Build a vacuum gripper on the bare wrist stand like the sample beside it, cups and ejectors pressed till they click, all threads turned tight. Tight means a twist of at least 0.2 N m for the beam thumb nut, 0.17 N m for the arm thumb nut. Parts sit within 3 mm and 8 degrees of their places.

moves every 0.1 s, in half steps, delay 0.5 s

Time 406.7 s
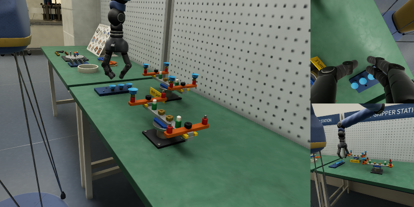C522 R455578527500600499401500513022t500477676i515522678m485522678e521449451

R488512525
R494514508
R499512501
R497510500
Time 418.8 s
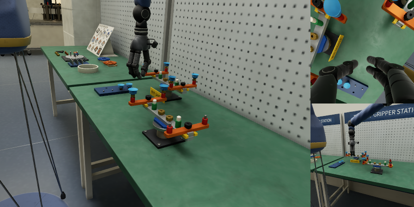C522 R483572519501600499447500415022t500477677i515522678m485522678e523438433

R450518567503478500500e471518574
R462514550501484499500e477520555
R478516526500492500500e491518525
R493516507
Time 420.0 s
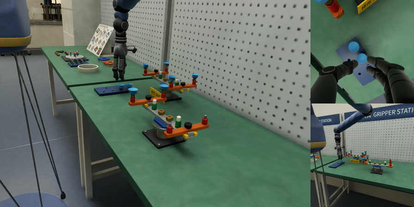C522 R456588557500600500488500401022t500477677i515522678m485522678e511449481

R500510500
R501522501
R500528500
R497526500
R497520500
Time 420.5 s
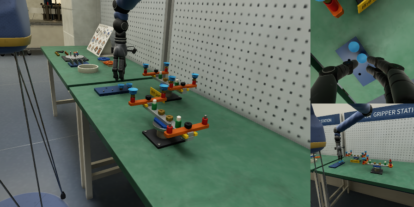C522 R456588557500600500488500401022t500477677i515522678m485522678e511449481

R499512501
hold
R497500500
R497500500
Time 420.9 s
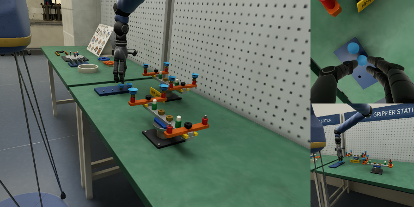C522 R457592557500600500488500401022t500477677i515522678m485522678e511453481

hold
hold
hold
R496498501t500506500i500495500m500495500
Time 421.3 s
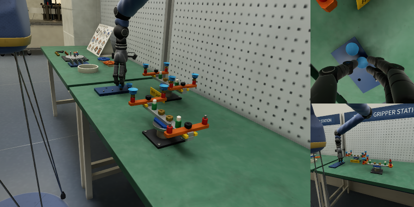C522 R457596557500600500488500401022t500477677i515522678m485522678e511455481

hold
R496500501500498500500t500506500i500495500m500495500
Rt500506500i500495500m500495500
Rt500503500i500495500m500495500
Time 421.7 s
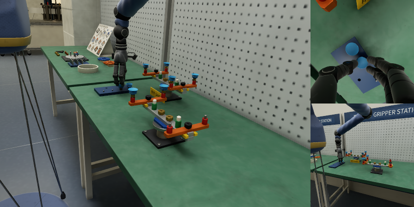C522 R457596557500600500488500401022t500477677i515522678m485522678e511455481

Rt500500499i500494500m500499500
Rt500504498i500497498m500497498
Rt500508497i500496497m500495498
Rt500511496i500494496m500493497
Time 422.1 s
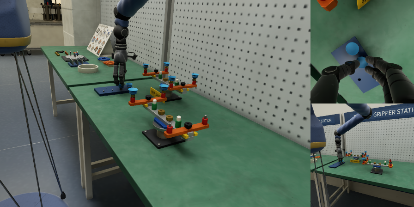C522 R456596557500600500488500401012t500483677i515517678m485518678e511455482

Ri500493497
Ri500493498
hold
hold
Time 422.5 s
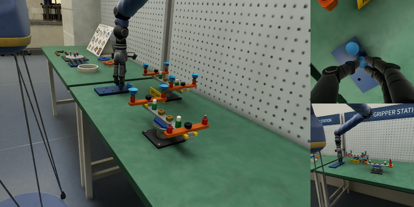C522 R457596557500600500488500401011t500482677i515516679m485516678e511455481

R499474499
R502450493500502500500
R518440469500508500500
R534442443500512500500e527456430
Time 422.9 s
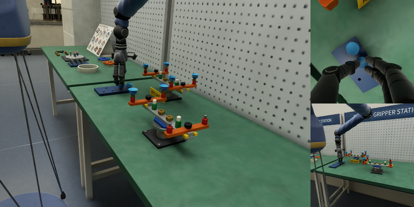C522 R456596557500600500489500401011t500483677i515517678m485517678e511455481

R550446419500516500500e532456406
R560452407500518500500e534462388
R563456401499518501500
R563456401497518500500
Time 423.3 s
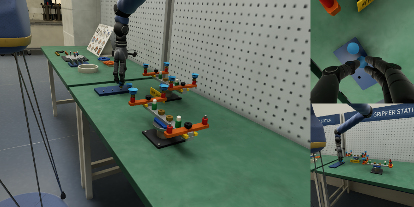C522 R457591556500600500488500401011t500483677i515517679m485517678e512452480

R562456402497520500500
R560454404499520501500e510466372
R562454402500520500500e503464367
R562454402499518499500
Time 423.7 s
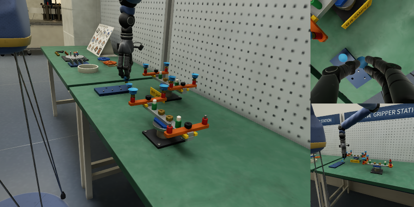C522 R468579540500600501477501403011t500483677i515517679m485517678e519442459

R562454402497518500500
R563456401497520500500e485480371
R563460401497520500500e479482371
R563464401499520499500e473492373
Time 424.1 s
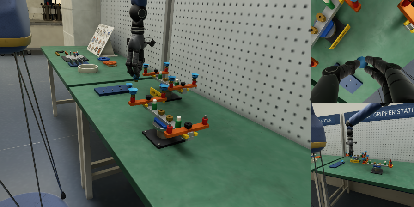C522 R482570518500600501463501407011t500483677i515517679m485517678e523435431

R563478398499520499500e469502378
R565492397499520499500e466510383
R566496396497520500500e464518390
R568496394497520500500e460518392
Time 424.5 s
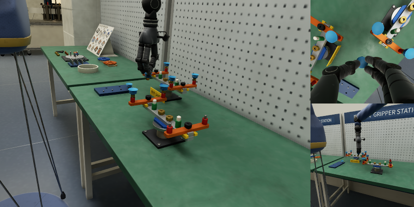C522 R496561496500600501449501414011t500483677i515517679m485517678e521429401

R566498396499520499500e457518400
R566498396499520499500e456520407
R565498397499520499500e457524417
R565498397499520499500e458522427
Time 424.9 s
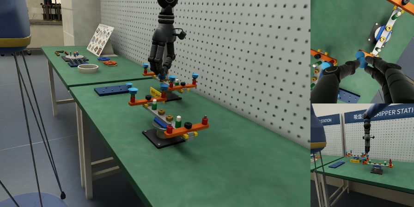C522 R511556474500600501437501422011t500483677i515517679m485517678e514428374

R562496405499520499500e461518435
R554496415499518499500e467518451
R543498432499514499500e474516461
R532498450499510499500
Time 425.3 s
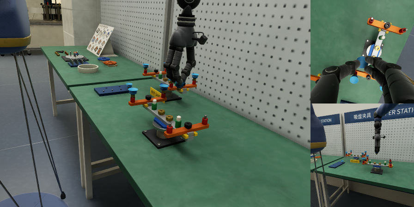C522 R526556450500600501426500433011t500483677i515517679m485517678e505432352

R515504475
R502512493
R497510503
R497506503
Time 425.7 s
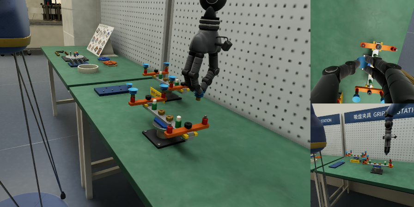C522 R540556429499600501417500445011t500483677i515517679m485517678e496436337

hold
R497500500
hold
hold
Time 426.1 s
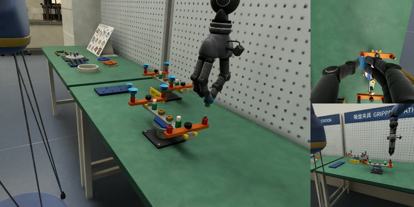C522 R545558422499600500414500448011t500483677i515517679m485517678e493438333

hold
hold
hold
R493510501502500496500
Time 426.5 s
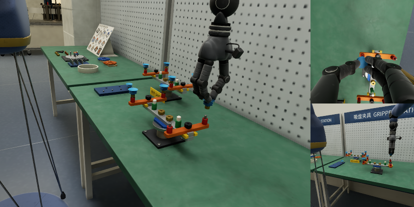C522 R545559422500600500414500448011t500483677i515517679m485517678e494439334

R492522500502500493500
R493524498500500494500
R496518501
R497512503
R499508501
R497504500501500499500
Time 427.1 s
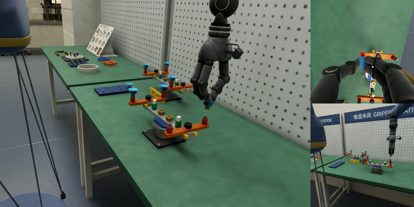C522 R545560422501600501414501448011t500483677i515517679m485517678e493439333

R497502500
hold
hold
hold
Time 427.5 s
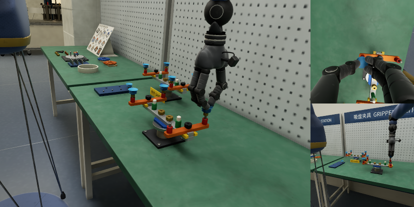C522 R544566422503600501414503448011t500483677i515517679m485517678e493441333

R496500501
R496504501
R497508500e500518497
R497510500e500524497
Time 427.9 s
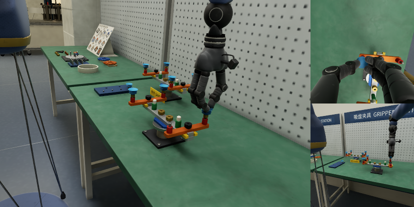C522 R544567422504600501414504448011t500483677i515517679m485517678e493442332

R497514500
R499518499
R497522500
R497524500
hold
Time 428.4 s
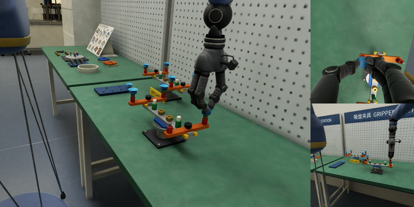C522 R544568422504600501415504448011t500483677i515517678m485517678e493443332

hold
R497516500
R497510500
R497504500
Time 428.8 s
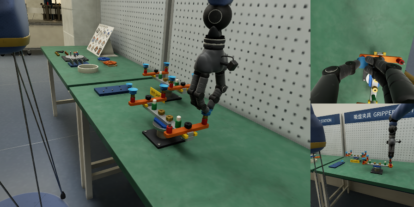C522 R544568422504600501415504448011t500484677i515517678m485517678e493445332

R497500500
R497498500
hold
hold
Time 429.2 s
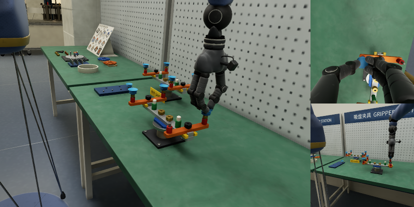C522 R544568422504600501415504448011t500484676i515517678m485518678e493445332

R497494500t500507497i500493498m500493498
R497492500t500506498i500494498m500494498
R497488500t500505498i500495498m500495498
R497484500m500496499
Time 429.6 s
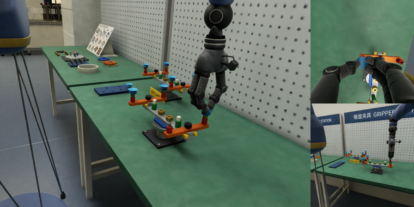C522 R544568422503600501415503448011t500484677i515518678m485518678e493445332

Ri500496499
Rt500505499
R496492501t500501500
Rt500499501
Rt500497501m500499500
hold
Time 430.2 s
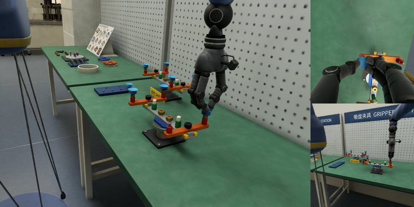C522 R544567422503600501414504448012t500483677i515518679m485518679e493445332

hold
hold
hold
Rt500495500i500505500m500505500
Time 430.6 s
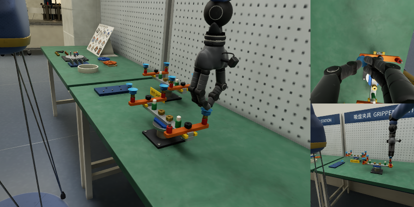C522 R544566422504600501414504448003t500488676i515514678m485514678e493444331

Rt500491500i500509500m500509500
R497496500
R496490501
R494470506
R490456515500500503500
R473468545498498504500
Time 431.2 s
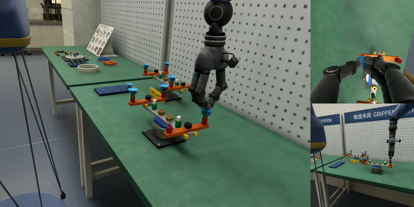C522 R544566422504600501414504448007t500484677i515514678m485514678e493444331

R458488578497496503500e540486553
R447500601497494503500e551482573
R441504609498494504500e552484581
R436504610500494503500e549490580
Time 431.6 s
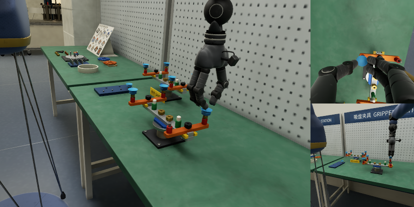C522 R544563422504600501414504448023t500477676i515522678m485522678e492444331

R437502610501494501500e546494583
R437502607501494501500e545496590
R437502610501494501500e543496594
R438504612503494500500e540498603
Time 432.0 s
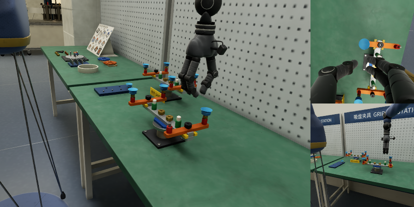C522 R536560437502600500416501446023t500477676i515522678m485522678e500440341

R438504612500494500500e538502607
R437504610500494500500e534506608
R437506610501494501500e527506612
R438508609503494500500e521504612
